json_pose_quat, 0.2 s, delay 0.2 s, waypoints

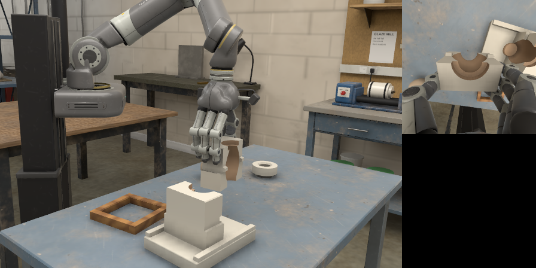R 427 -356 187, -1 0 -100, -62 -78 1, 108, tips 0 -67 176, 30 65 178, 0 65 178, -30 45 178. Base. Camera 242 -1331 459, 14 96 -23, 99 -13 3
{"arm": {"position": [0.427, -0.356, 0.187], "rotation": [0.002, 0.944, -0.329, -0.003], "gripper": 0.108, "thumb": [0.000, -0.067, 0.176], "index": [0.030, 0.065, 0.178], "middle": [0.000, 0.065, 0.178], "ring": [-0.030, 0.045, 0.178]}, "base": [0.000, 0.000, 0.000]}

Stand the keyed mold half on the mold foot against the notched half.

{"arm": {"position": [0.420, -0.406, 0.187], "rotation": [0.001, 0.703, -0.711, 0.001], "gripper": 0.093, "thumb": [0.000, -0.044, 0.175], "index": [0.030, 0.047, 0.178], "middle": [0.000, 0.045, 0.178], "ring": [-0.030, 0.046, 0.177]}, "base": [0.001, 0.000, 0.000]}
